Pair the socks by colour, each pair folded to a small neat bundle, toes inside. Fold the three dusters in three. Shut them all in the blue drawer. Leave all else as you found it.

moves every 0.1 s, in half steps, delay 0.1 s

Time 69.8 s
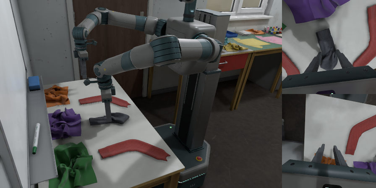C530 R419649561500600500543500410038e439571644 L467667483506600501481500598047e527561441

L502498501500500500483
hold
hold
hold
L502496501500500500515
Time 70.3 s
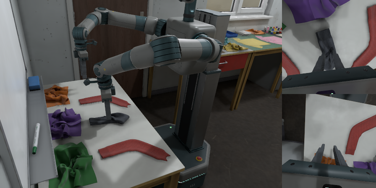C530 R419649561500600500543500410038e439571644 L467667483507600501481500598030e527561441

L502494501500500500530
L502492501
L501488498500498500509
L493478495500496494500
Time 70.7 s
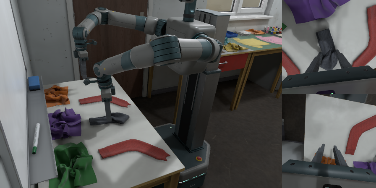C530 R419649561500600500543500410038e439571644 L467666483507600501481500598069e527560441

L480470491501492487509
L466464488505488478500
L455468483507484473500
L449480481509484469500
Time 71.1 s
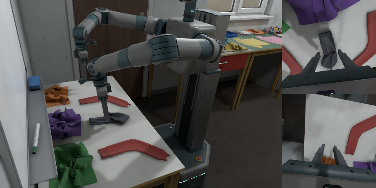C530 R419649561500600500543500410038e439571644 L463662481516599504475500597078e523561444

L449494481509484469500
L451508483508486471500
L452516484509488473500
L459520485508490477500
